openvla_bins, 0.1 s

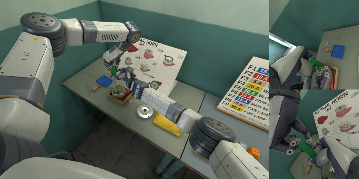R -115 -90 727, -89 -4 46, 36 -69 63, 23, tips 15 21 125, 15 73 126, 6 44 74, -10 41 66, -21 39 60. L -120 -118 697, 0 67 74, 99 -12 11, 10, tips 16 -29 124, 16 -65 125, 6 -45 63, -10 -43 56, -22 -42 51. Base. Head 24 48. Camera 645, 0 -67 -74

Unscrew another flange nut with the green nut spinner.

128 128 128 128 128 128 39 128 129 128 128 127 128 128 128 128 128 128 128 128 128 128 128 128 128 128 128 128 0 127 135 130 127 121 130 128 128 128 128 128 128 128 128 128 128 128 128 128 128
